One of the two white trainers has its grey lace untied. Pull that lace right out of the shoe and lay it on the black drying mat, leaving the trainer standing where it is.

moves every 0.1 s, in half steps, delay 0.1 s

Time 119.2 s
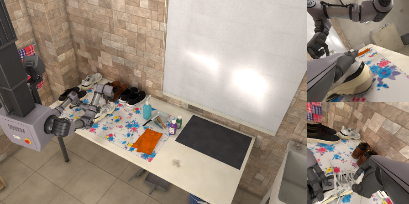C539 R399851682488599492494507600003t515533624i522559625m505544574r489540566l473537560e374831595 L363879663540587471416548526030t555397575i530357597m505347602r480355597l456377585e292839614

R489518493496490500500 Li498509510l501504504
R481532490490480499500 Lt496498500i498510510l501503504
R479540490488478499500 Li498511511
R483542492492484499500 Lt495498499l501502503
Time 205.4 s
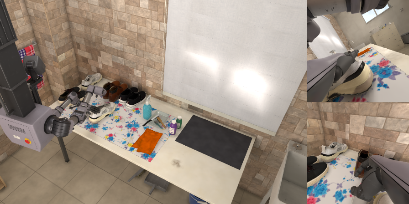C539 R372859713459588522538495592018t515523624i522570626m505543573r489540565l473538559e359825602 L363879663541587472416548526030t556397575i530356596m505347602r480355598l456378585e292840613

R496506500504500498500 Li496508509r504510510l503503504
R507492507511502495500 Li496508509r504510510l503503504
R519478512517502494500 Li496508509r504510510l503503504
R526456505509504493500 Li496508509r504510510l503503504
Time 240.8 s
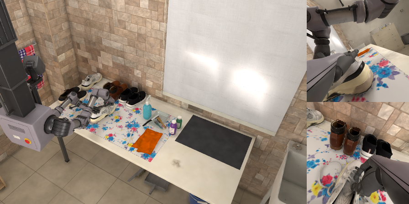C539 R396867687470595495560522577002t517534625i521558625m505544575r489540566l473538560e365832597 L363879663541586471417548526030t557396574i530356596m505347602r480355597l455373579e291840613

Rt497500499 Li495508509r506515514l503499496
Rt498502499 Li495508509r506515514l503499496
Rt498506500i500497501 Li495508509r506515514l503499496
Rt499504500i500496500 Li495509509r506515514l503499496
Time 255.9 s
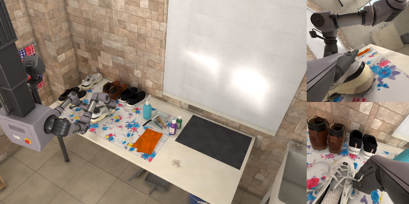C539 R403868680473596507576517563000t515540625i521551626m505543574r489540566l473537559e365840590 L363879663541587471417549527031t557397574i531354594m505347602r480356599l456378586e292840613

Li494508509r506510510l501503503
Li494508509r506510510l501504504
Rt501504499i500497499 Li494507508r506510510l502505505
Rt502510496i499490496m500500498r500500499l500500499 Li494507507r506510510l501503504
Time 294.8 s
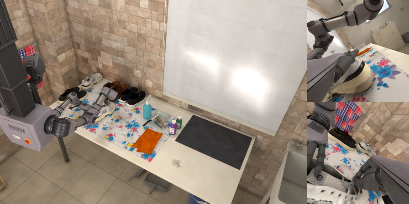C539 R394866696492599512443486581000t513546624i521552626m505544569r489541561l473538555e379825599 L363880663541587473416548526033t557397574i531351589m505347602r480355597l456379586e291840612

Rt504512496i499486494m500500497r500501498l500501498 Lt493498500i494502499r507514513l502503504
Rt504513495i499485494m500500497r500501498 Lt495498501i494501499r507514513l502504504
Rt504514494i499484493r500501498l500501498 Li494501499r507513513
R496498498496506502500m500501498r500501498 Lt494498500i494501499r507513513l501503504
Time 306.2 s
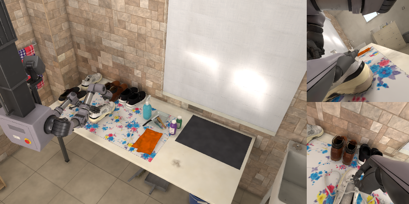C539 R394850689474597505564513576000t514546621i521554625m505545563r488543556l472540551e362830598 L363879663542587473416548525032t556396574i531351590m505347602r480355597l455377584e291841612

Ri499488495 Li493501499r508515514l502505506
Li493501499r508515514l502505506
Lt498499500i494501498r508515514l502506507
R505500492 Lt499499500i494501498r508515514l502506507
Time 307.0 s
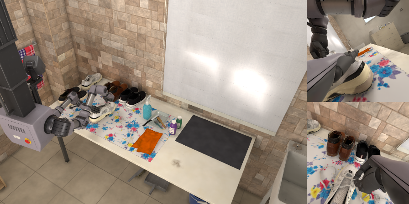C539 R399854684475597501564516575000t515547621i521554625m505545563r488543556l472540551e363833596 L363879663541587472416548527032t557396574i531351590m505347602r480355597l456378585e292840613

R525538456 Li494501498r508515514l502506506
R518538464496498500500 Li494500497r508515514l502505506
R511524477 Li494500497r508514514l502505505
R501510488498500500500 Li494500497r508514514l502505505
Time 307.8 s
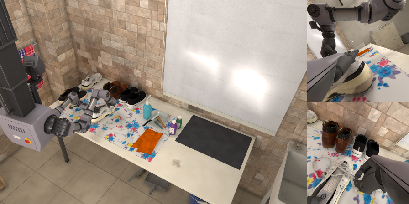C539 R404860677476597498564518575000t514546621i521553625m505545563r488543556l472540551e367838591 L363879663541587472416548527032t556396574i531351590m505347602r480355597l456379586e292840613

R480462520504500500500 Li494501498r508514514l502504505
R468450539508500501500 Li494500497r508514513l502504505
R456450554510500501500 Lt495499500i494501498r508513513l502504505
R444460566513498505500 Li494500497r508513512l502504505
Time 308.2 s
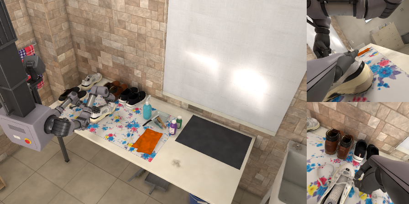C539 R400852684476597502564514576000t514546621i521552624m505545563r488543556l472540551e365834595 L363879663541587472416548526032t556396574i531351590m505347602r480355597l456378585e292840613

R440484570513496511500 Li494500497r508514513l502505506
R440502570512494515500 Li494500497r508514513l502505506
R442520572510490519500 Lt494498500i494501498r508515513l502505506
R446538571506484519500 Li494501498r508515513l502505505
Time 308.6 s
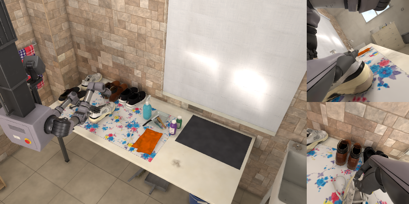C539 R388850699468594508560514579000t513545622i521552624m505545563r488543556l472540551e361825601 L363879663541587472416548526033t556397574i531351589m505347602r480355597l456378585e292840613

R455544560504484515500 Li493501498r508514513l502504505
R465542542505488511500 Li494501498r508514514l502504505
R478524522 Li493501498r508514514l502503504
R494492499504502502500 Li493501498r508514514l502504504
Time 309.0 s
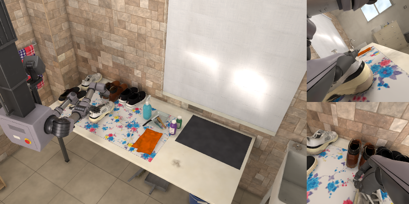C539 R380860709459591506551518584000t513544622i521549623m505545563r488543556l472540551e364814608 L363879663542587474415548523033t556397574i531351590m505347602r480356598l456378586e291841612

R506466479502506496500 Li493500497r508514513l502503504
R519450458501512490500 Li493500497r508514513l502504504
R531448439500516486500 Li493501498r508514513l502503504
R540458430498514486500 Li493501498r508514513l502504504
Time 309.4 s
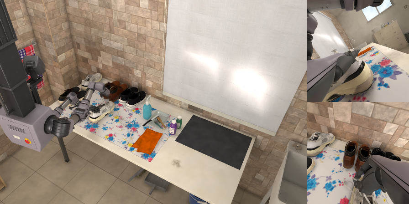C539 R384852704464593509556514581000t513544622i521550624m505545563r488543556l472540551e362820605 L363879663542587474416548523033t556397574i531351589m505347602r480356598l456378586e291841612

R549470423492510485500 Li493501498r508514513l502503503
R553486421488508485500 Li493501498r508514513l502503504
R553502419487506487500 Li493501498r508514513l502503503
R553520421487502491500 Li493501498r508514513l502503503
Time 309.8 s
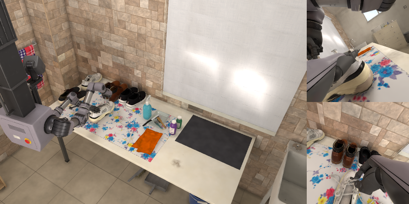C539 R394847690475596507564511576000t513545622i521551624m505545563r488543556l472540551e361829599 L363879664542587473416548524033t556397574i531351589m505347602r480355598l456378586e291841612

R555532421487500495500 Lt496499500i493501498r508514513l502503503
R550542429488498499500 Li493501498r508514514l502503504
R541550438488498501500 Li493501498r508514514l502504505
R529546453490500501500 Lt495498500i493501498r508514514l502504505
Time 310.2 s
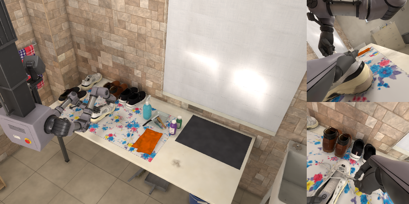C539 R406855674478597499564515576000t514545622i521553625m505545563r488543556l472540551e367839590 L363879663541587471416548526033t556397574i531351589m505347602r480355597l456378585e292840613

R520534468494500499500 Li493501498r508515514l502503504
Li493501498r508515514l502503504
R504506486 Li493501498r508515514l502504505
Li493501498r508515514l502504505
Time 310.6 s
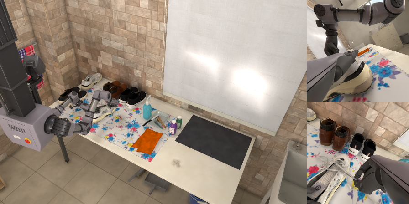C539 R408859672478597497563517575000t514546622i521553625m505545563r488543556l472540551e369841588 L363879663540587471416548527032t556396574i531351589m505347602r480355597l456377584e292839614

R501504488 Li493501498r508515514l502505506
Li493501498r508515514l502505506
R501496492 Li493501498r508515514l502505506
R496476504500502500500 Li493501498r508515514l502505506
R490454521504502498500 Lt495499501i493501498r508515514l502505506
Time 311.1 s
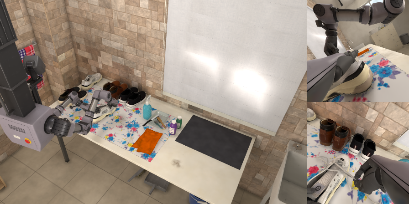C539 R408858672478597497563517575000t514546621i521553625m505545563r488543556l472540551e369840588 L363879663540587471416548528032t556396574i531351590m505347602r480355597l456377584e292839614

R478438540508502497500 Li493501498r508515514l502505506
R466434555512502499500 Li493500497r508515514l502505506
R451442565512502501500 Li493500497r508515514l502505506
R438456570514500504500 Li493500497r508515514l502505506
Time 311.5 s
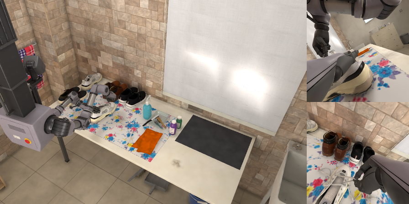C539 R403846682479598503565512575000t514546621i521553625m505545563r488543556l472540551e366833595 L363879663540587471416548527033t555397575i531351590m505347602r480355597l456377585e292839614

R428474571515496510500 Li493500497r508515514l502505506
R424492568514490516500 Lt495498499i493500497r508515514l502505505
R424510568512486519500 Li493500497r508515514l502505506
R426528568510482521500 Li493500497r508515514l502505505
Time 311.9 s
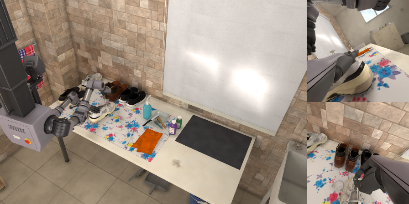C539 R388843698471595510560510579000t514546622i521553625m505545563r488543556l472540551e361825602 L363879663541587472416548526033t556397575i531351590m505347602r480355597l456378586e292840613

R433548563506480521500 Lt496498500i493500497r508515514l502505505
R444556554502482518500 Li493500497r508515514l502505505
R458550538500488514500 Li493500497r508515514l502504504
R476528518 Li493500497r508515514l502503503
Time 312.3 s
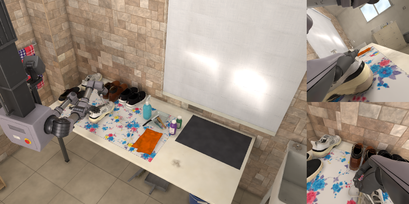C539 R376855710457590506547517587000t513544622i521551624m505545563r488543556l472540551e362814607 L363879663542587473416548524033t557397574i531351589m505347602r480355598l456380587e291841612

R496492496502502500500 Lt494498500i493501498r508515514l502502503
R517460476503508492500 Li493501498r508515514l502502503
R537444454504516486500 Lt493498500i493501498r508515514l502502503
R549444435500522484500 Li493501498r508515514l502503503
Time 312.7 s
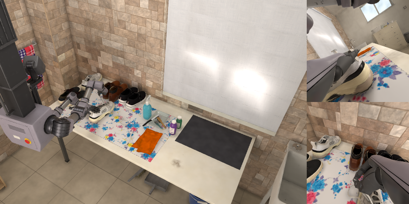C539 R379849706462592510552513584000t513544622i521551624m505545563r488543556l472540551e361819605 L363879663542587473416548524033t556396574i531351589m505347602r480355598l456379586e291841612

R563450422496520481500 Li493501498r508515514l502502503
R569464417490516481500 Li493501498r508515514l502502503
R572480415488512481500 Li493501498r508515514l502502503
R574494415488508485500 Lt495499500i493501499r508515514l502503503
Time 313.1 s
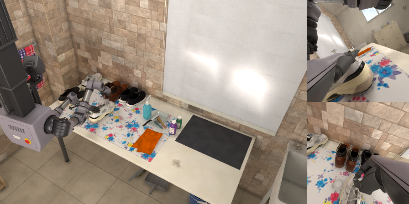C539 R391842693474596510562509578000t513545622i521552624m505545563r488543556l472540551e360826601 L363879663542587473416548524033t556396574i531351589m505347602r480355597l456378585e291841612

R574512414487504489500 Li493501499r508515514l502503504
R571526419487500495500 Li493501498r508515514l502504505
R567546425484498498500 Lt495498500i493501498r508516515l502504505
R560556434484498500500 Lt496498500i493501498r508516515l502505507
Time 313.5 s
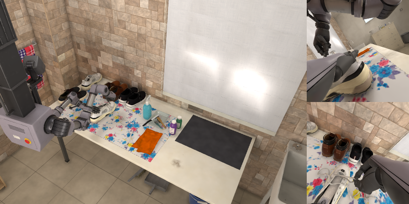C539 R407848675480598501564512576000t514546621i521554625m505545563r488543556l472540551e368836593 L363879663541587472417548528033t555397574i531351590m505347602r480355596l455376583e292840613

R544554448488500501500 Li493501498r508516515l503506507
R526540465492500501500 Li493501498r508516515l503506507
R512522479 Lt495499500i493500497r508516515l503507508
R508510485496502500500 Li493500497r508517515l503506507
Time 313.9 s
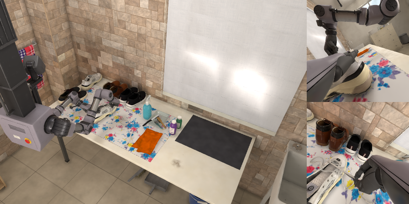C539 R413856670479598496563517576000t515547621i521554625m505545563r488543556l472540551e373840588 L363879663540587471417548529032t556396574i531352590m505347602r480355597l455377584e292838614

Li493500497r508517516l503506507
Lt498500501i493500497r508517516l503506508
Lt499500501i493500496r508517516l503507508
R501496490500504500500 Li493500496r508517516l503507508
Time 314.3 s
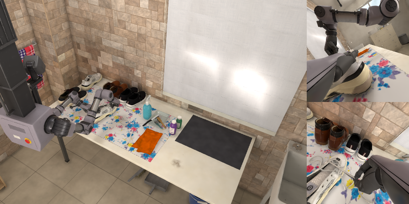C539 R413856670479598495564517575000t515547621i521554625m505545563r488543556l472540551e373840588 L363879663540587470417548529033t556397574i531352591m505347602r480355597l455376583e292838614

R496480500502512498500 Li494499495r508517515l503506507
R488462515506514497500 Li494499495r508517515l503506507
R476448534510510497500 Lt498499499i494499495r508517515l503507507
R469440549512506497500 Li494499495r508517515l503507507
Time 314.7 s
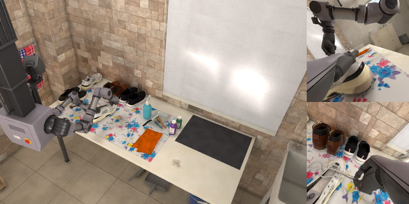C539 R411850673480598500569514571000t515547621i521553625m505545563r488543556l472540551e371838591 L363879663540587470417548529033t556397575i531352590m505347602r480355597l456377585e292838614

R459446558510502499500 Li494499495r508517515l503507507
R449454561512500501500 Lt499499500i494499495r508517515l503506507
R437466560513498505500 Li493499495r508517515l502505506
R431480557513498509500 Li493499495r508516515l502505506
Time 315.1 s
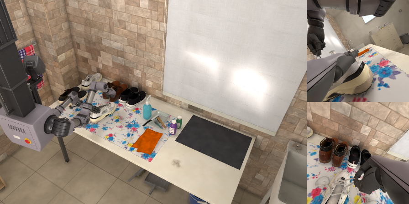C539 R402840687480598508569508572000t514546621i521553625m505545563r488543556l472540551e365829598 L363879663540587471417548528033t556397574i531351590m505347602r480356598l456379586e292839614

R425492560515494514500 Lt495499500i493499495r508516515l502505506
R425506560514488518500 Li493499496r508516515l502505506
R425524560512482519500 Li493500496r508516515l502505506
R429534559508478517500 Lt496498500i493500496r508516515l502505505
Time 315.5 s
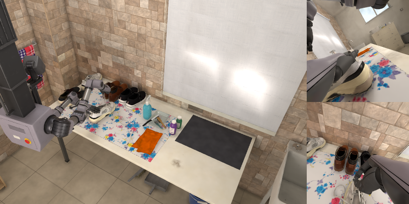C539 R385842701468593515562509578000t514546622i521553625m505545563r488543556l472540551e359823603 L363879663541587472416548526033t555397574i531351589m505347602r480356598l456378586e291840613

R432542555504478517500 Lt495498500i493500496r508516514l502505505
R438542548502482516500 Lt494498500i493500496r508516514l502505505
R454532537 Lt495499500i493500497r508516514l502504504
R467518525501496506500 Li493500497r508516514l502504504
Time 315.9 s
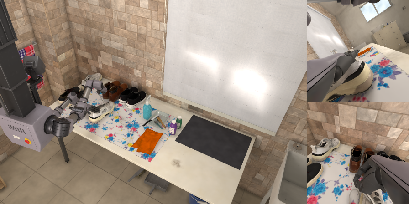C539 R375850710458590511551514585000t513545622i521552624m505545563r488543556l472540551e360817606 L363879663542587473416548524033t556396574i531351589m505347602r480356598l456380587e291841612

Li493500497r508515514l502503503
R487498507 Lt494498501i493500497r508515514l502502502
Li493500497r508515514l502501502
Li493500497r508515514l502501502
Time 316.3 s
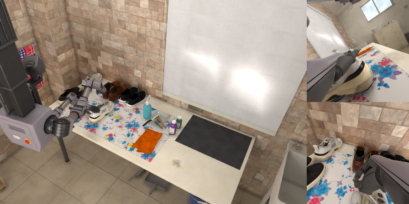C539 R373851712457590510550514585000t513545622i521551624m505545563r488543556l472540551e360814608 L363880663543587474416548523033t556397574i531351589m505347602r480356598l456381587e291842611

Lt495498500i493501498r508515514l502501502
Li493501498r508515514l502502503
R492498499 Li493501498r508515514l502502503
R496510496504498498500 Li493501498r508515514l502502503
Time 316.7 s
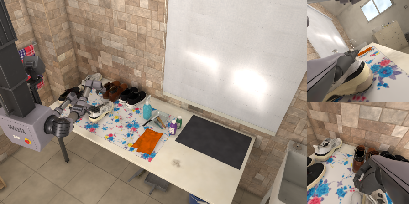C539 R373851712457590511550514585000t513545622i521551624m505545563r488543556l472540551e360814608 L362880663543587474416548523033t557397574i531351589m505347602r480356598l456379586e291841612

R501524492506494497500 Li493501498r508515514l502502503
R507536489507492495500 Li493501499r508515514l502502503
R512546485505494494500 Li493501499r508515514l502502503
R507542487505496492500t503500500i500497499m500500502r500499502l500499502 Li493501499r508515514l502503503
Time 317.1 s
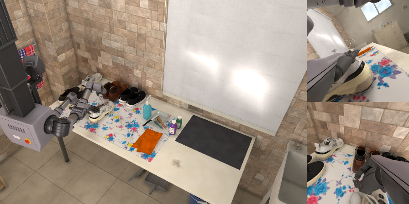C539 R374857711460591513547508588000t513545622i521551624m505545563r488543556l472540551e360819605 L362879664542587474416548524033t557397574i531351589m505347602r480356598l456377585e291841611

R499534490505498492500t502489502i501508501m500499507r500497506l501498505 Lt494498500i493501499r508515514l502503503
R497520492505500494500t502481503i502516502m500500508r500499507 Li493502499r508515514l502503503
R498508496t501482502i502517502m500500506r500498508l500499505 Li493502499r508515514l502501502
R504498504511502493500m500500506l500499505 Lt494498500i493502499r508515514l502502502
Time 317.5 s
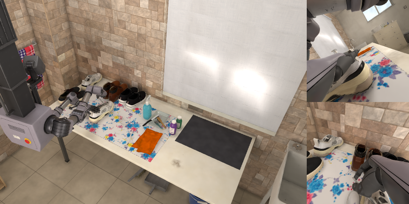C539 R374861711463592516546504589006t515532624i522561625m505544570r488541562l473538555e359823603 L362880663542587473416548523033t557396574i531351589m505347602r480355597l456379586e291841612

R507488513520504486500m500499504 Li493502500r508515514l502501502
R509474509518506484500r500500501l500500502 Li493502500r508515514l502501502
R512460503507506487500t500505500i500497500 Li493502500r508515514l502501502
R524460486495508491500t500507500i500494500 Li493502500r508514514l502502502
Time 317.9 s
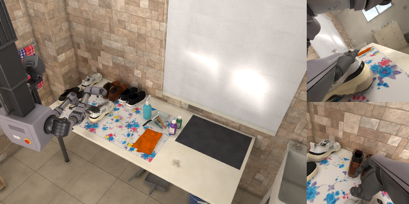C539 R376857714472592526549490587017t515525624i522569626m505543574r489540566l473537560e356825602 L362880663542587473416548523033t556396574i531351589m505347602r480356597l456378585e291841612

R540468468484510496500t500506500i500494500 Lt495499500i493502500r508514514l502502502
R554490446478516500500t500505500i500493500 Li493502500r508514514l502502502
R562506432476520501500t500504500 Li493502500r508515514l502502503
R567518423474522503500t500503499i500495498 Li493502500r508514514l502501502
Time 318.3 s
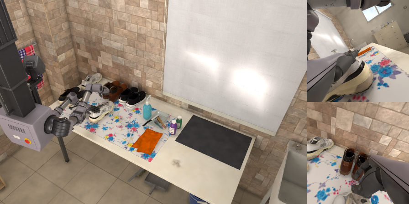C539 R387852704476596517558500582004t515533624i522560626m505543574r489540566l473538560e359826601 L362880663542587473416548523033t556397574i531351589m505347602r480355597l456379586e291841612

R565518425475522503500t499500500i500498500 Lt494498500i493502500r508514514l502501502
R544514448482516502500t500501500 Li493502500r508514514l502501502
R517508478 Li493502500r508515514l502501502
Rt500501500 Li493502500r508515514l502501502
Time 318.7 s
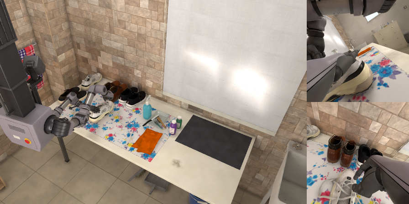C539 R396855694476597508566510574002t515534624i521558626m505543574r489540566l473538560e362829599 L362880663542587473416548523033t556397574i531351589m505347602r480355598l456378585e291841612

Li493502500r508515514l502502502
Li493502500r508513513l502501502
Li493502500r508513513l502501502
R499502494 Li493502500r508513512l502502502
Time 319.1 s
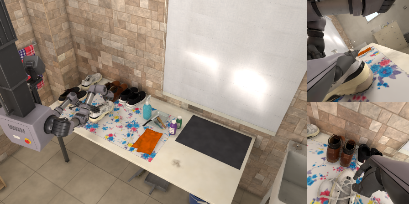C539 R396854694476597508566510574002t515534624i521558626m505543574r489540566l473538560e363829599 L362880663542587473416548523033t556397574i531351589m505347602r480355598l455377584e291841612

R501502494 Li493502500r508514513l502502502
Li493502500r508514513l502502502
Li493502501r508514513l502502502
Li493502501r508514513l502502503
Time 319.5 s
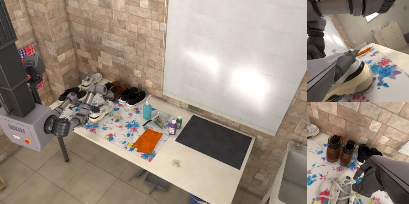C539 R397854694476597508566510574002t515534624i521558626m505543574r489540566l473538560e363829599 L362880663542587473416548523033t556397574i531351589m505347602r480355597l456378585e291841612

R498502496 Li493503501r508514513l502501502
Li493503501r508514513l502501502
R489514495495498506500 Li493502501r508514513l502501502
R469540493489494513500 Li493502501r508514513l502502502
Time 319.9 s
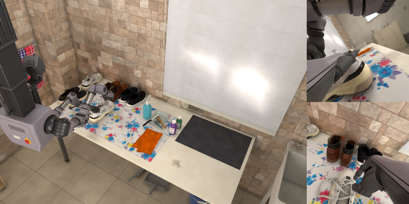C539 R396855694476597508566511574002t515534624i521558626m505543574r489540566l473538560e363829599 L362880663542587473416548524033t556397574i531351589m505347602r480355597l456378585e291841612

R460558494486494515500 Li493502501r508513513l502502502
R468560495 Li493502501r508513513l502502502
R487546495 Li493503501r508513513l502502503
R494532495 Li493503501r508514513l502502503
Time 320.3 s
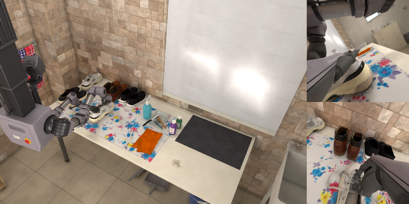C539 R390866693468595500563521575002t515534624i521558626m505543574r489540566l473538560e362829599 L362880663542587473416548524033t556397574i531351589m505347602r480355597l456379586e291841612

R498518496 Li493503501r508514513l502502503
R498510496 Li493503501r508514513l502501502
Li493502500r508513513l502501502
Rt500501500i500497499 Lt494497500i493502500r508513513l502501502
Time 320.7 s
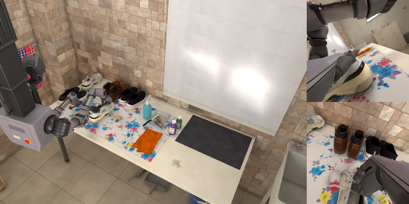C539 R390868693469595500563520575001t515534624i521558626m505543574r489540566l473538560e362830598 L362879663542587473416548524033t556397574i531351590m505347602r480356598l456378586e291841612

Rt500504500i499494499 Li493502500r508513513l502501502
Lt495498500i493502501r508513513l502501502
Rt500504500i500496500 Lt496499500i493503501r508514513l502502503
Rt500504500i500496500 Li493503501r508514513l502503504
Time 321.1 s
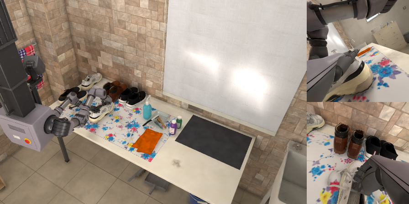C539 R390868693469595500563520575000t515537624i521553625m505543574r489540566l473538560e362830598 L362880663542587473416548524032t557396574i531351589m505347602r480355598l455376584e291841612

Rt500505500 Lt494498500i493503501r508514513l502503504
Rt500506500i500495499 Li493502500r508513513l502503504
Rt500507499i500495498 Li493502500r508513512l502503504
Rt500508499 Lt495499500i493502500r508513512l502503503
